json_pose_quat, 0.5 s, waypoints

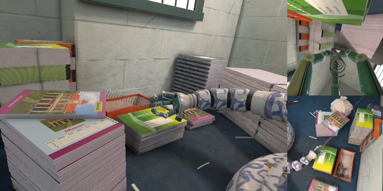R 654 4 197, 46 88 -14, -82 48 32, 26, tips 0 -20 146, 18 10 145, -19 10 146. Camera 140 490 480, 73 -61 -33, -61 -78 9
{"arm": {"position": [0.654, 0.004, 0.197], "rotation": [0.500, -0.280, 0.701, 0.425], "gripper": 0.026, "thumb": [0.000, -0.020, 0.146], "index": [0.018, 0.010, 0.145], "middle": [-0.019, 0.010, 0.146]}}

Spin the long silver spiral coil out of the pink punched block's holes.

{"arm": {"position": [0.655, 0.004, 0.193], "rotation": [0.492, -0.283, 0.709, 0.419], "gripper": 0.062, "thumb": [0.000, -0.040, 0.146], "index": [0.035, 0.020, 0.146], "middle": [-0.034, 0.020, 0.146]}}
